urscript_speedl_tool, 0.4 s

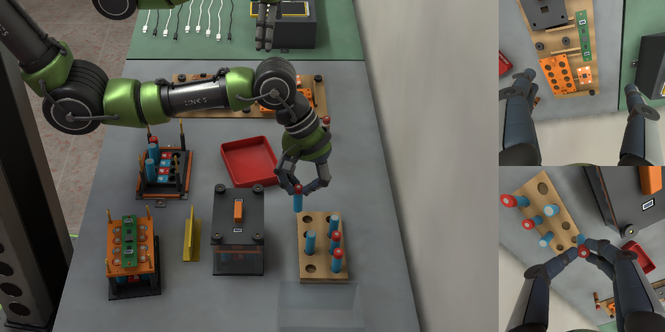R 93 875 870, -6 100 3, -91 -6 40, 8, tips 0 -13 144, 12 12 147, -12 12 146. L 50 830 1365, 0 100 0, 27 0 96, 126, tips 0 75 145, 12 -74 147, -12 -74 147. Base. Camera 1004, 0 69 73, 100 0 0

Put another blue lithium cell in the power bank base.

speedl(in_tool([-0.096, 0.255, 0.006, -0.01, 0.01, -0.30]), a=5) # right
rq_move(255) # right
set_thumb([0.000, 0.000, 0.000]) # right
set_index([0.000, 0.000, 0.000]) # right
set_middle([0.000, 0.000, 0.000]) # right
speedl(in_tool([0.000, 0.000, 0.000, 0.00, 0.00, 0.00]), a=5) # left
rq_move(0) # left
set_thumb([0.000, 0.000, 0.000]) # left
set_index([0.000, 0.000, 0.000]) # left
set_middle([0.000, 0.000, 0.000]) # left
set_base([0.000, 0.000, 0.000])
